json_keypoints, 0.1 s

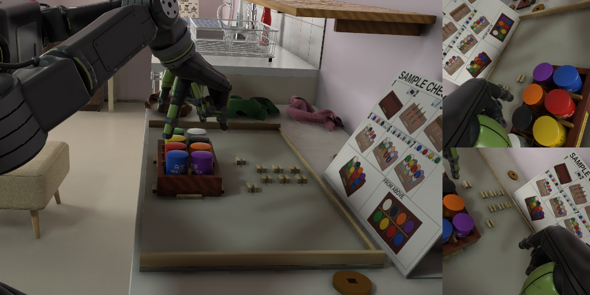R 424 -223 965, 0 0 -100, 87 49 -1, 71, tips 16 -12 123, 15 104 124, 7 43 74, -10 40 66, -22 39 60. L 410 34 923, -1 0 -100, -78 63 1, 70, tips 15 11 123, 15 -104 124, 6 -43 74, -10 -41 64, -22 -40 58. Base. Camera 347 -1031 1208, 14 94 -32, 99 -12 6
{"right": {"points": [424.5, -222.9, 1084.8, 384.4, -245.8, 965.0, 463.5, -200.9, 964.5], "thumb": [15.5, -12.2, 123.0], "index": [15.4, 104.1, 124.3], "middle": [6.6, 43.4, 74.0], "ring": [-10.1, 40.4, 66.2], "little": [-21.6, 38.9, 59.7]}, "left": {"points": [411.3, 34.8, 1042.9, 374.8, 62.6, 923.4, 444.4, 6.4, 922.6], "thumb": [14.7, 10.8, 123.4], "index": [14.8, -104.2, 124.0], "middle": [5.9, -43.3, 73.9], "ring": [-10.0, -41.2, 64.4], "little": [-21.8, -39.7, 58.2]}, "base": [0.0, 0.0, 0.000]}

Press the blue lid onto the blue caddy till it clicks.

{"right": {"points": [424.3, -223.3, 1084.8, 384.2, -246.0, 965.1, 463.4, -201.2, 964.6], "thumb": [15.6, -12.2, 123.1], "index": [15.4, 105.3, 124.2], "middle": [6.6, 43.6, 73.6], "ring": [-10.1, 40.5, 66.2], "little": [-21.5, 38.8, 59.6]}, "left": {"points": [416.0, 91.1, 1055.2, 377.6, 118.6, 935.8, 451.3, 65.2, 934.5], "thumb": [14.7, 11.8, 123.2], "index": [14.7, -105.3, 124.3], "middle": [6.0, -43.5, 74.3], "ring": [-10.0, -40.2, 65.4], "little": [-21.5, -39.7, 58.4]}, "base": [-0.1, 0.0, 0.000]}
